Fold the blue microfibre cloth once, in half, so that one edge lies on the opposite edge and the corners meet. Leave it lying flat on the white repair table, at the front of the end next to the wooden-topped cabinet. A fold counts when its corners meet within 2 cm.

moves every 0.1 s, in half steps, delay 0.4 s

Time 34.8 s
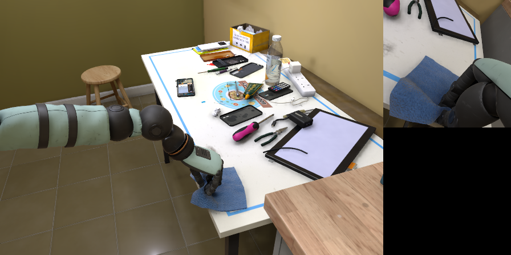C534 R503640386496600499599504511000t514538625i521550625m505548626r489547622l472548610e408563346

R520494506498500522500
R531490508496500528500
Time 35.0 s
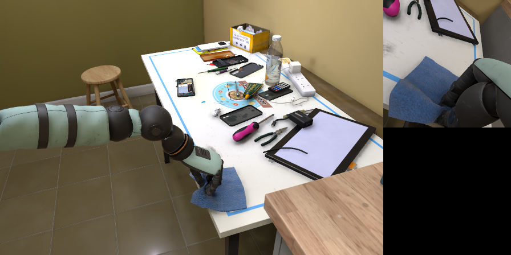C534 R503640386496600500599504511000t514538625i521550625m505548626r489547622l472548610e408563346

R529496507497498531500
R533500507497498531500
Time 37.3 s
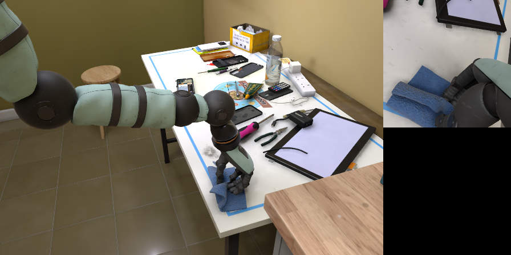C534 R516641390464593496592537512025t515527625i522566627m505567627r487569624l468568611e437559359

R527496503503500476500
R528498504502500485500
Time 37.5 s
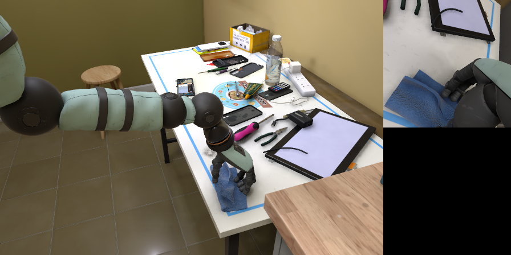C534 R518641390477597497597523512052t515513625i523577626m505582625r486581622l465581610e431561357

R528494504501500491500
R529486502
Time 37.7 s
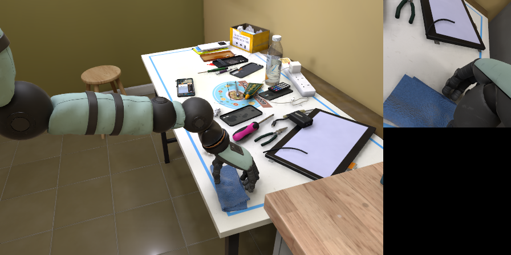C534 R520640390490599499599510512057t515511624i524582625m505583625r486583622l464583609e427562356

R524476499500500504500
R518466497499500509500
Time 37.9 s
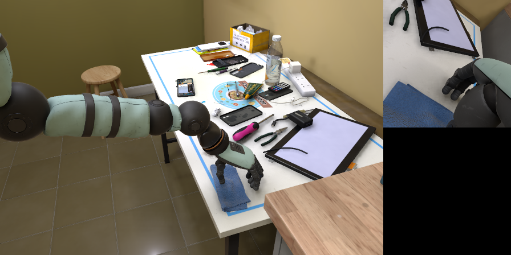C534 R523640390496600499599504513058t515511624i524583625m505583625r486583622l464583609e425562355

R504460486499500513500
R489458472498500518500
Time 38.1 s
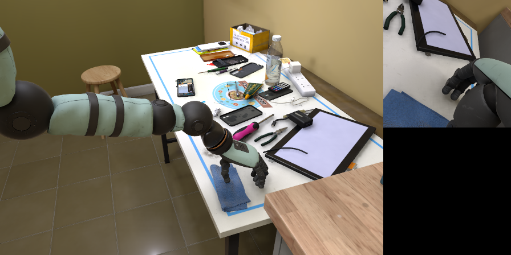C534 R527639391500600500599500513058t515511624i524583625m505583625r486583622l464583609e427562356

R472464454498500518500
R460474444498500518500
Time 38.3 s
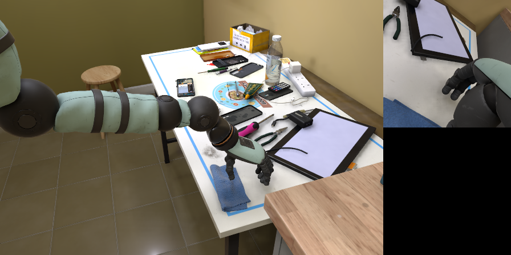C534 R529636391498600500599502512058t515511624i524583625m505583625r486583622l464583609e429561356

R451488438497500517500
R455498443498500515500
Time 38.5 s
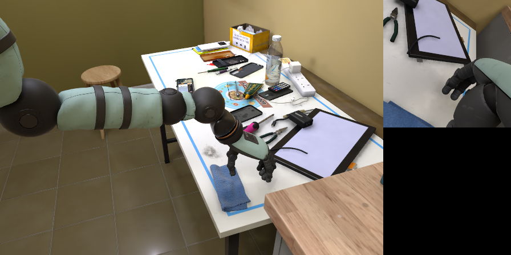C534 R529633390494600499599506513058t515511624i524583625m505583625r486583622l464583609e430561356

R461506454499500513500
R474504467499500509500
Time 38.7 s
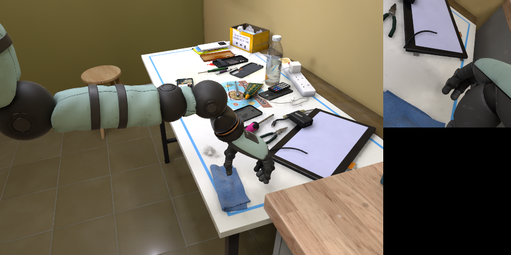C534 R525628383486599499598514512058t515511624i524583625m505583625r486583622l464583609e429561355

R486502484
R496502495499500502500
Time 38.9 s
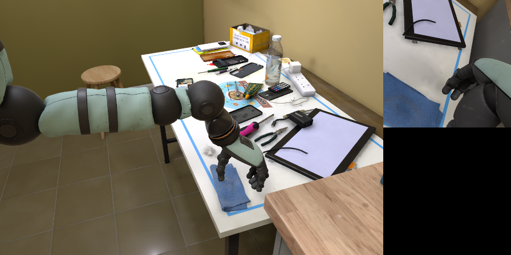C534 R520627376480598497597520512058t515511624i524583625m505583625r486583622l464583609e425562353

hold
hold
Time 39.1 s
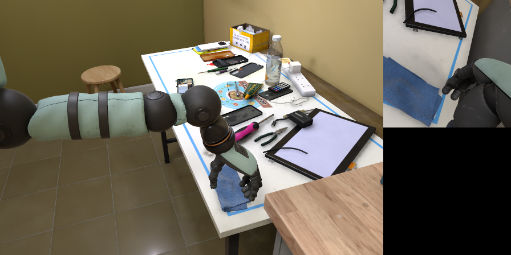C534 R516627372476597497596525512058t515511624i524583625m505583625r486583622l464583609e422562351

R510508506492496502500
R519516515484492506500
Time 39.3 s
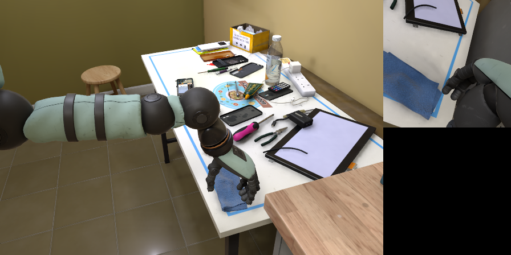C534 R515627370475597497596525512058t515511624i524583625m505583625r486583622l464583609e421563351

R526522519480492506500
R523530517477492507500
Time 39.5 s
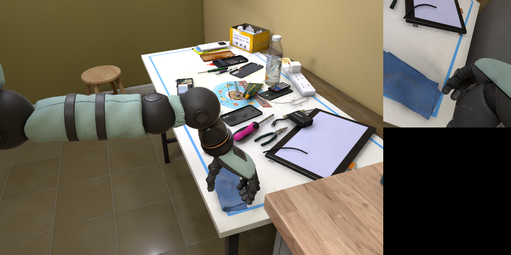C534 R515627370475597497596526512058t515511624i524583625m505583625r486583622l464583609e421563351

R516530515481492504500
R514522511486492503500
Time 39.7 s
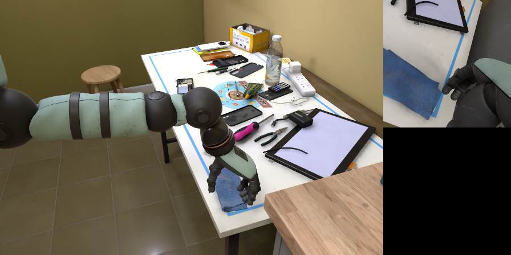C534 R516629371473596492595528513058t515511624i524583625m505583625r486583622l464583609e423562351

R505514503492496502500
hold
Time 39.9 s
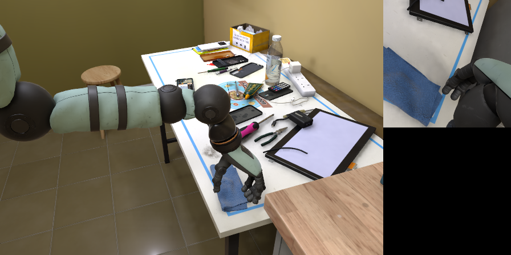C534 R518632372471594484594531513058t515511624i524583625m505583625r486583622l464583609e429561354

R500502500
hold
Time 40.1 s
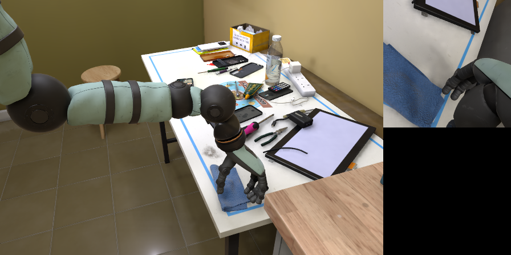C534 R520634374470593478593533514058t515511624i524583625m505583625r486583622l464583609e434560358

R500502500
R501510498
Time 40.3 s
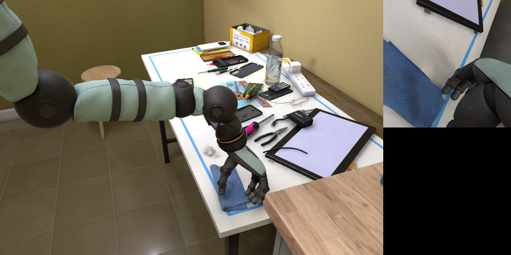C534 R521635374470592474593535514058t515511624i524583625m505583625r486583622l464583609e437559359

R502520497
R504520498
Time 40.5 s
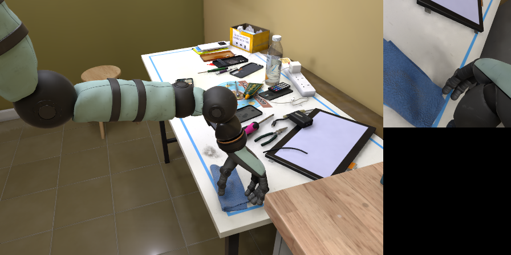C534 R521636374470592474593534514058t515511624i524583625m505583625r486583622l464583609e437559360

R501514498
R500508500
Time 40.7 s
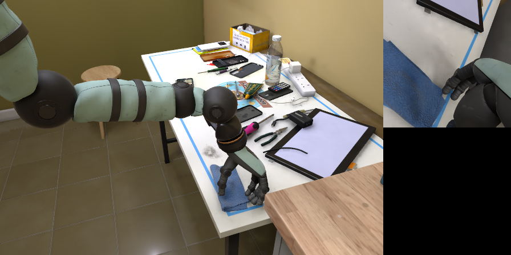C534 R521636374470592474593534514058t515511624i524583625m505583625r486583622l464583609e437559360

R500504500
R500502496
